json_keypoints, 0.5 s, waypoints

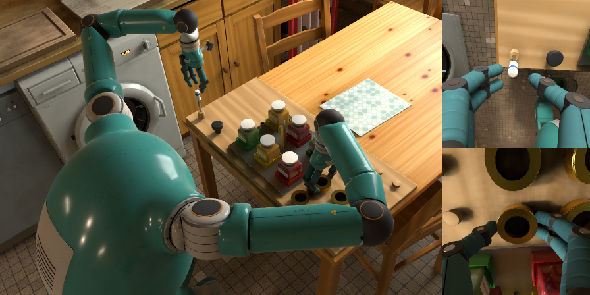R 510 -186 780, 0 0 -100, -100 3 0, 48, tips 0 -33 145, 12 32 146, -12 33 146. L 422 304 909, -1 1 -100, 0 -100 -1, 34, tips 0 26 145, 12 -25 147, -12 -25 147. Base. Camera -91 -668 1747, 35 60 -73, 79 -60 -11
{"right": {"points": [510.3, -186.3, 900.2, 544.0, -186.8, 780.1, 475.9, -184.9, 780.3], "thumb": [0.0, -32.7, 145.5], "index": [11.5, 32.3, 146.4], "middle": [-11.5, 32.7, 146.5]}, "left": {"points": [423.0, 302.8, 1029.0, 421.9, 276.6, 908.8, 422.0, 330.7, 909.2], "thumb": [0.0, 25.9, 145.3], "index": [11.5, -25.2, 146.9], "middle": [-11.5, -25.2, 147.0]}, "base": [0.0, 0.0, 0.000]}

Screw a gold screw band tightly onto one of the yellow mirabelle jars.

{"right": {"points": [511.6, -181.4, 929.4, 537.5, -180.3, 809.3, 485.3, -181.6, 809.4], "thumb": [0.0, -16.2, 141.3], "index": [11.5, 19.9, 144.7], "middle": [-11.5, 19.4, 144.3]}, "left": {"points": [423.0, 302.9, 1029.0, 421.9, 276.7, 908.8, 422.0, 330.8, 909.2], "thumb": [0.0, 26.2, 145.4], "index": [11.5, -25.1, 147.0], "middle": [-11.5, -25.1, 147.1]}, "base": [-0.2, 0.1, 0.000]}
